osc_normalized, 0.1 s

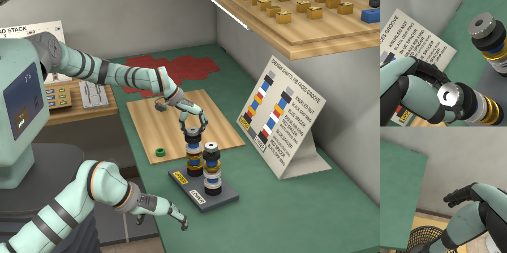R 440 -221 1057, 0 35 -94, 100 0 0, 81, tips 13 -10 103, 18 89 104, 3 90 105. L 447 312 983, -1 1 -100, -99 -14 1, 33, tips 14 -13 104, 20 -59 105, 5 -60 105. Base. Camera 643 -1045 1765, -13 86 -49, 99 12 -6

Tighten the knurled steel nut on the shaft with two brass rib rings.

[0.000, 0.000, 0.000, 0.000, 0.000, 0.000, -1.00, 0.000, 0.000, 0.000, 0.000, 0.000, 0.000, 0.000, 0.000, 0.000, -0.001, -0.004, -0.002, 0.000, 0.004, -0.308, 0.53, 0.000, 0.000, 0.000, 0.000, 0.000, 0.000, 0.000, 0.000, 0.000, 0.000, 0.000, 0.000]
